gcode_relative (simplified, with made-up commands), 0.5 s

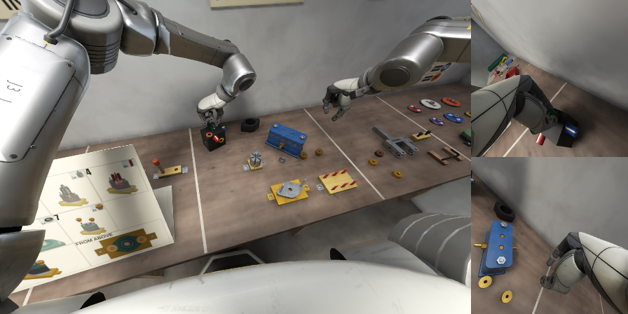R 533 -416 1019, 2 -15 -99, 99 14 0, 13, tips 15 30 134, 17 72 135, 7 47 80, -11 43 71. L 629 2 947, 1 -1 -100, -24 -97 1, 4, tips 16 -37 134, 17 -65 135, 7 -48 68, -11 -47 60. Base. Head -9 52. Camera 128 -14 1365, 61 -9 -79, -15 -99 0

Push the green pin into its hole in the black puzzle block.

T1 G91 G1 X0.3 Y0.1 Z-0.1 A0.0 B0.0 C0.0 S12.5
T2 G91 G1 X0.0 Y0.0 Z0.0 A0.0 B0.0 C0.0 S10.1
T2 M100 (thumb) -0.9 12.0 2.8
T2 M100 (index) -1.1 -12.9 2.5
